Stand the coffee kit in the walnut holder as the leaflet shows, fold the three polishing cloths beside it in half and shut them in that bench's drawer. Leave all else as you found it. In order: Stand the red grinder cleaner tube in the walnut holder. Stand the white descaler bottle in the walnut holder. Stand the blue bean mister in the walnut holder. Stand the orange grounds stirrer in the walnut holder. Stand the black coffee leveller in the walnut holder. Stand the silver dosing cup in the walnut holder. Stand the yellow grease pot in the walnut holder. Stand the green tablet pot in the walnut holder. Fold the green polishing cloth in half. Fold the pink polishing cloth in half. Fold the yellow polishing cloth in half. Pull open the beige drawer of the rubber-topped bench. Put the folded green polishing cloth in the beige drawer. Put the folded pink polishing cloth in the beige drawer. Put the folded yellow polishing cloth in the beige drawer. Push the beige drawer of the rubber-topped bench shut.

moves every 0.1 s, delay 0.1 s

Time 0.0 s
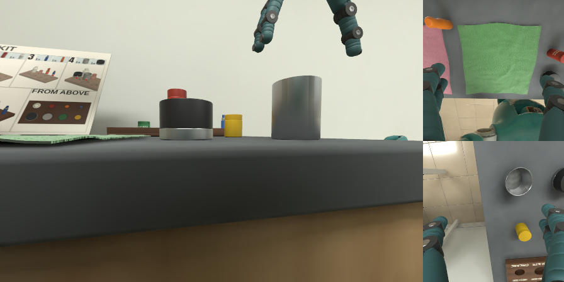C502 R536465313500600501401500484126t500425646i512574647m488574647e605430295 L433444312500600500599500516126t500575645i512426647m488426647e390420262 E491502

hold
R500498500 L500498500
R500494500e499501505 L500494499e500495499
R500489499e498500507 L500489499e501489498
R500485499e498495507 L500484499e501484497
R500480500501500500500e497490505 L500480499e502480498
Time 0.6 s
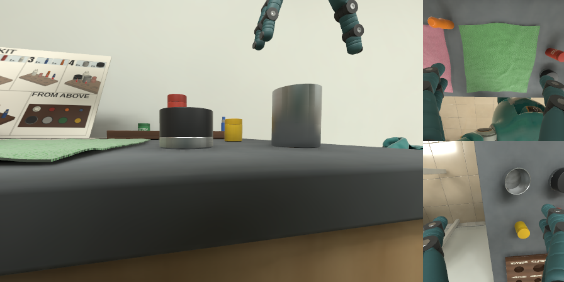C502 R536464312500600501401500484126t500425646i512574647m488574647e605433296 L433443311500600500599500516126t500575645i512426647m488426647e390421262 E491502

R500475500e497487505 L500475500501500500500e503477498
R500472500e495485505 L500472500e505476498
R500474500e496484503 L500474500e505477498
R500478500e497485502 L501478500e503478498
R500479500e498484501 L500479500e502479498
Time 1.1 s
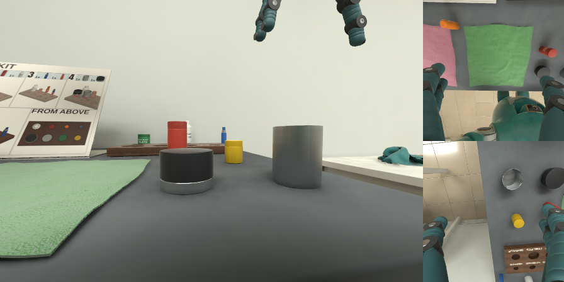C502 R536462311500600502401500484126t500425646i512574647m488574647e603437298 L433440310500600500599500516126t500575645i512426647m488426647e392420260 E491502

R500479499e499482500 L500478499e502478497
R500478499e499481499 L500478499e502478497
R500477500501500500500e498481499 L500477499e503477497
R500479500e499481498 L500479500501500500500e502479497
R500480500e499482498 L500480500e502480498
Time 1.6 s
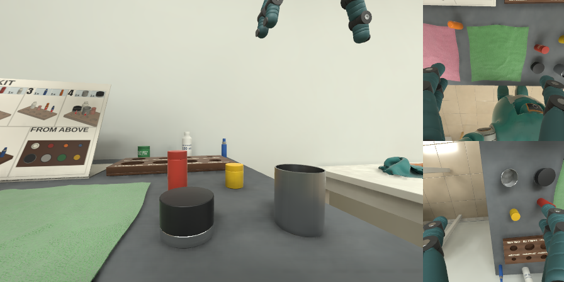C502 R536461310499600503401500484126t500425646i512574647m488574647e602439296 L434440309500600501599500516126t500575645i512426647m488426647e394420257 E491502

R500479499e499481498 L500479499e503479497
R500479499e499481497 L500479499e503479497
R500481499e500481496 L500480499e502480497
R500481500e500481496 L500480499e502480497
R500478500501500500500e499479495 L500478499501500501500e504478496
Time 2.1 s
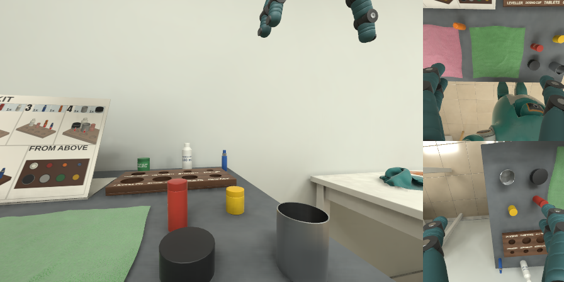C502 R537463308500600503401500484126t500425646i512574647m488574647e602441293 L434441307500600501599500516126t500575645i512426647m488426647e396421254 E491502

R500479499e499480494 L501479499e504479496
R500481499e499481493 L501481499500500500500e504480496
R500480500e499480492 L500480500e506479495
R500482501e498482492 L499483501e507481495
R500486501e497487493 L499486502e507484496
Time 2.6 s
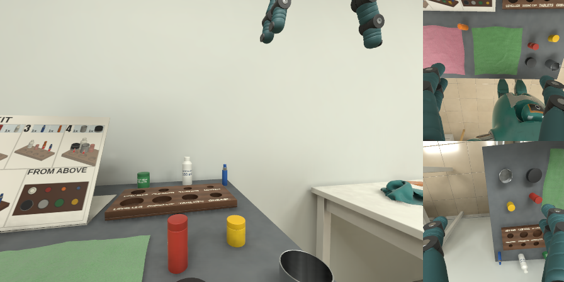C502 R537466306500600503401500484126t500425646i512574647m488574647e601444288 L434444305500600502599500516126t500575645i512426647m488426647e398423250 E491502

R500489501499500500500e497488491 L500490502499500500500e508485495
R500493502499500500500e498489490 L500494503e509487494
R500502503498500500500e498497496 L499503505498500500500e507496499
R499505503 L499506504
hold
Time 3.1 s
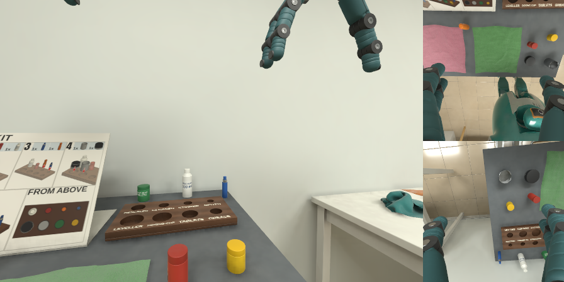C502 R537474307500600500401500484126t500425646i512574647m488574647e600450284 L434453306500600499599500516126t500575645i512426647m488426647e403428248 E491502

R500496500
hold
hold
L500498500 E511512
E534538
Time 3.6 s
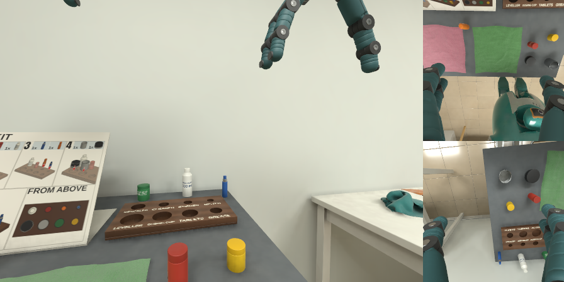C502 R537473307500600501401500484126t500425646i512574647m488574647e600450284 L434452306500600499599500515126t500575645i512426647m488426647e403428248 E491502

E559567
E574585
E570580
E547554
hold
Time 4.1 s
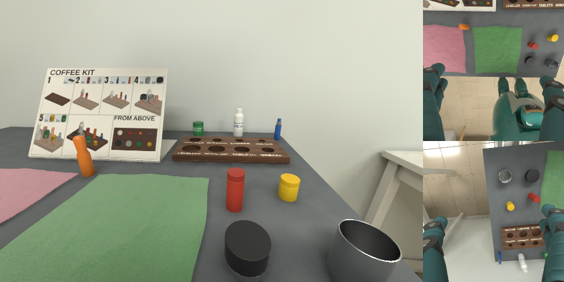C522 R559465292500600501401500514126t500425646i512574647m488574647e612442251 L461444322500600499599500485126t500575645i512426647m488426647e413420276 E508522

hold
hold
hold
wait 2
E503501
E519506
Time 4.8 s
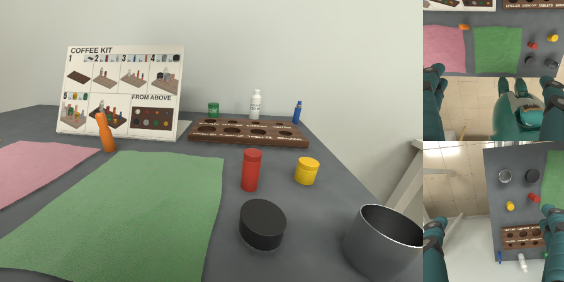C526 R562464289500600501402500520126t500425646i512574647m488574647e613441245 L466443324500600499598500480126t500575645i512426647m488426647e416418281 E511526

E548516
E581527
E603534
E607535
E590530
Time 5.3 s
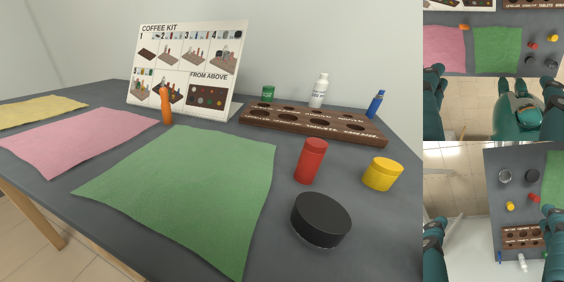C532 R579462265500600501414500551126t500425646i512574647m488574647e612438207 L500440331499600500586500448126t500575645i512426647m488426647e439416307 E531532

E557519
hold
hold
hold
hold
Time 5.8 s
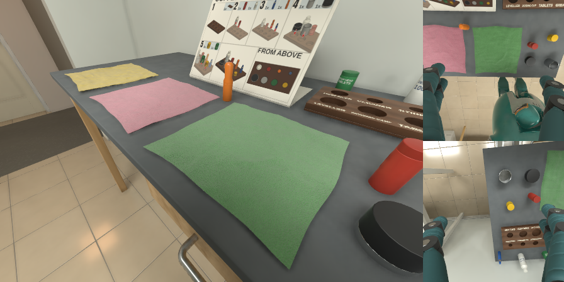C537 R586460245501600501430500571126t500425646i512574647m488574647e603436180 L526438328499600500570500428126t500575645i512426647m488426647e460414320 E546537

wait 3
B500500494
B500500484
B500500472
B500500462
B500500452
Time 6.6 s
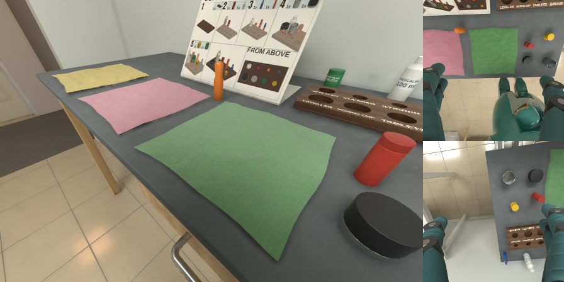C537 R586460244501600501430500572126t500425646i512574647m488574647e604436182 L526438328499600500569500428126t500575645i512426647m488426647e459414320 E546537

B500500442
B500500435
B500500429
B500500426
B500500423
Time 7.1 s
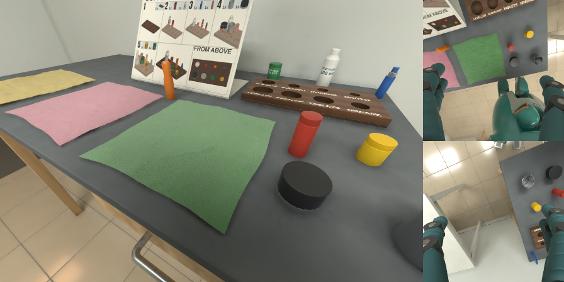C537 R586460244501600501430500572126t500425646i512574647m488574647e604436183 L526438328499600500569500428126t500575645i512426647m488426647e457414320 E546537

B500500422
B500500422
B500500425
B500500430
B500500435
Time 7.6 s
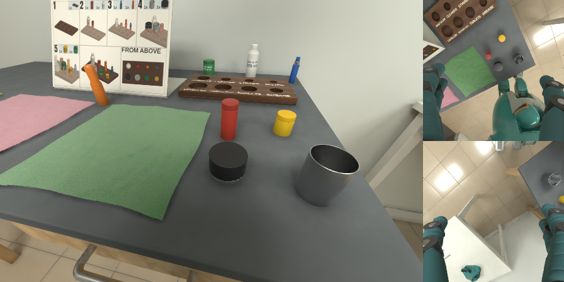C537 R586460244501600501430500572126t500425646i512574647m488574647e604436183 L526438328499600500569500428126t500575645i512426647m488426647e458414320 E546537

B500500442
B500500452
B500500462
B500500473
B500500484
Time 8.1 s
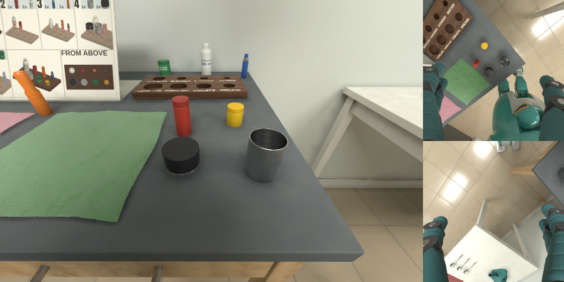C537 R586460244500600501430500572126t500425646i512574647m488574647e603436181 L526438328499600500569500428126t500575645i512426647m488426647e460414320 E546537

hold
hold
B500500500
E500488
E500465
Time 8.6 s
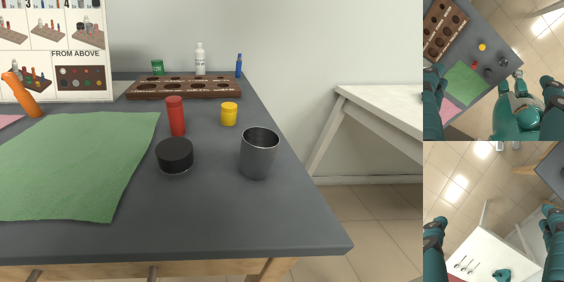C537 R586460244501600501430500572126t500425646i512574647m488574647e603436180 L526438328499600500569500428126t500575645i512426647m488426647e461414320 E546537

E500442
E500435
E500450
hold
hold
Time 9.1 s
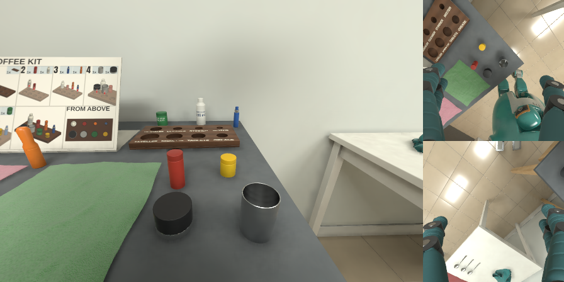C522 R586465243501600501430500572126t500425646i512574647m488574647e603442178 L526444327499600500569500428126t500575645i512426647m488426647e461420319 E546522

hold
hold
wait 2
L497505500500499500500t500499500i500501500m500501500
L493511499501497500500t500495501i500504501m500504501e487500503
L488517499502495499500t500497500i500503500m500503500e477498503
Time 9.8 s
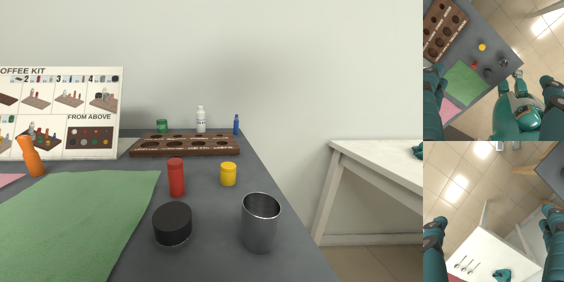C521 R586466243501600501430500572126t500425646i512574647m488574647e603442178 L526445326499600500570500428126t500575645i512426647m488426647e460421319 E546521

L484522499502494499500t500494502i500505502m500505502e470499503
L479528498502492499500t500498499i500502499m500502499
L476534498502490498500t500498501i500502501m500502501
L475538498502489498500t500490503i500508502m500508502
L473540498502489498500t500495499i500505499m500505499
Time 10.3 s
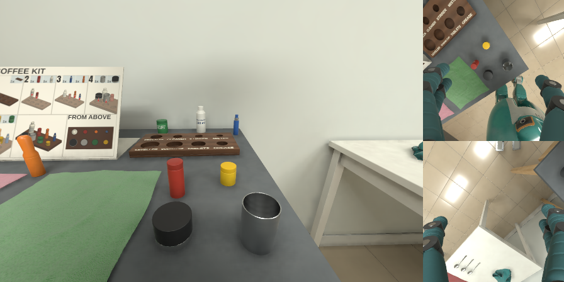C521 R586466243500600501430500572126t500425646i512574647m488574647e603443178 L516459326501600504579502438120t500569646i512432647m488432647e444423322 E546521

L473539498502489499500t500494499i500501499m500501499
L472540497503489499500t500497500i500502500m500502500
L473540497503489498500t500503499i500500499m500500499e467513500
L473540498503489498500t500495499i500509499m500509499e469512498
L472540498502489499500t500492498i500509499m500509499
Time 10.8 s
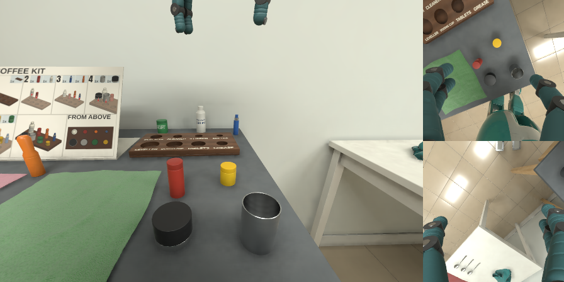C521 R586466243500600501430500572126t500425646i512574647m488574647e603443178 L501481324503599510590502456107t500562647i512437648m488437648e426431324 E546521

L472540497502489499500t500491499i500510499m500510499
L474539497503489498500t500493500i500504500m500504500
L476539498503489498500t500495500i500505500m500505500
L480539499502492499500t500495500i500505500m500505500
L485538499501494500500t500494500i500505500m500505500
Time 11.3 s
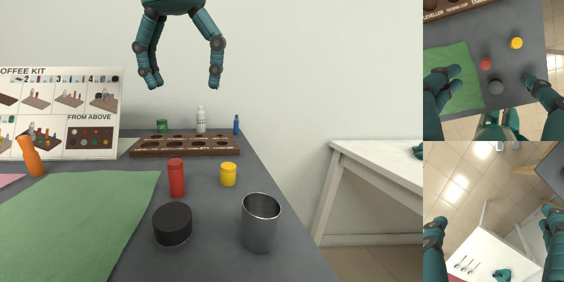C521 R586466243500600501430500572126t500425646i512574647m488574647e603443178 L487503323503599515597500476086t500551646i512448647m488448647e411439323 E546521

L492536499t500494500i500505500m500505500
L497534500501499500500t500496500i500505500m500505500
L499530500t500500499i500505500m500505500
L499526500t500500499i500505500m500505500
L500519500t500498500i500503500m500503500e505501504
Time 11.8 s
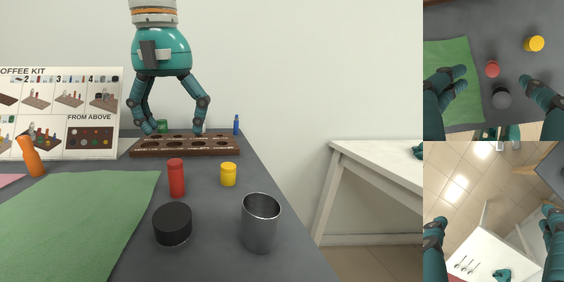C521 R586466243501600501430500572126t500425646i512574647m488574647e603443178 L483522322503598517598500482072t500545646i512456647m488456647e410444324 E546521

L500513500e504499503
L501506500t500492500i500505500m500505500
L500502500t500498500i500502500m500502500
Li500499500m500499500
Lt500502500i500498500m500498500
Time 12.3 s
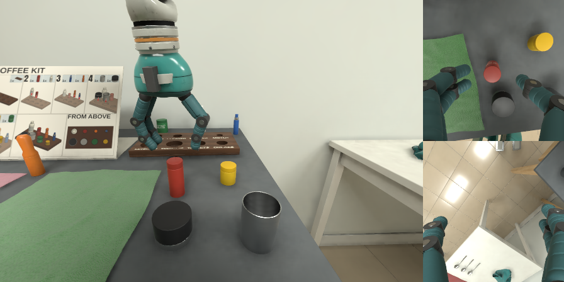C521 R586466243501600501430500572126t500425646i512574647m488574647e603442178 L483527322503598517598500482062t500540645i512461647m488461647e412444325 E546521

L500501500t500500501i500499500m500499500
L500505500t500499500i500501500m500501500
L500510500t500497500i500503500m500503500
L499515500t500494499i500504500m500504500
L499519500t500497500
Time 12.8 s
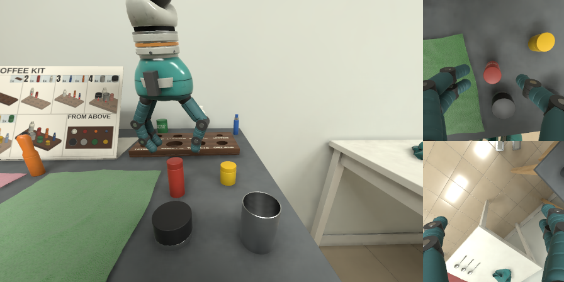C521 R586466243501600501430500572126t500425646i512574647m488574647e603442178 L483529322503598517598500482063t500540646i512460647m488460647e412445326 E546521

L499520500t500496500i500504500m500504500
L499519500t500490499i500509499m500509499
L500514499t500498500i500502500m500502500
L500510499t500501500
L500505500
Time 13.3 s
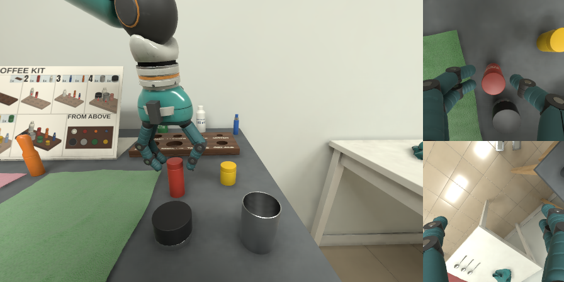C521 R586466243501600501430500572126t500425646i512574647m488574647e603442178 L482539322503598517598500482046t500531645i512468646m488468646e416448328 E546521

Li500499500m500499500
L500500500
hold
Lt500496500i500504500m500504500
Li500505500m500505500
Lt500496500i500505500m500505500
Lt500496500i500505500m500505500
